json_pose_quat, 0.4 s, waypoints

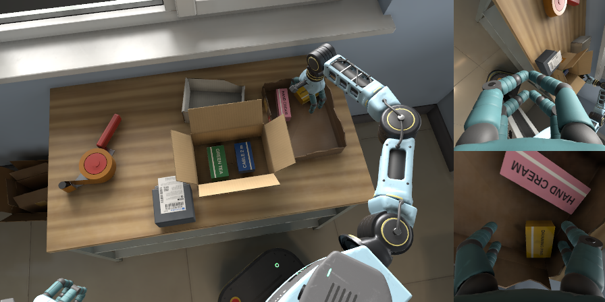R 522 -507 52, 0 0 -100, 99 -14 0, 99, tips 19 -58 131, 19 58 131, -19 58 131, -19 -58 131. L 431 390 269, 25 -52 -82, 36 -74 57, 0, tips 19 5 130, 19 -8 130, -19 -7 130, -19 6 130. Base. Camera 214 115 1156, 27 -23 -93, -64 -77 0
{"right": {"position": [0.522, -0.507, 0.052], "rotation": [0.000, 0.754, 0.657, -0.001], "gripper": 0.099, "thumb": [0.019, -0.058, 0.131], "index": [0.019, 0.058, 0.131], "middle": [-0.019, 0.058, 0.131], "ring": [-0.019, -0.058, 0.131]}, "left": {"position": [0.431, 0.390, 0.269], "rotation": [0.294, 0.929, 0.215, 0.066], "gripper": 0.000, "thumb": [0.019, 0.005, 0.130], "index": [0.019, -0.008, 0.130], "middle": [-0.019, -0.007, 0.130], "ring": [-0.019, 0.006, 0.130]}, "base": [0.000, 0.000, 0.000]}

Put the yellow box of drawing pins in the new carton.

{"right": {"position": [0.517, -0.519, 0.030], "rotation": [-0.003, 0.756, 0.654, 0.000]}, "left": {"rotation": [0.291, 0.930, 0.212, 0.066], "thumb": [0.019, 0.004, 0.130], "index": [0.019, -0.004, 0.129], "middle": [-0.019, -0.004, 0.129], "ring": [-0.019, 0.002, 0.129]}}
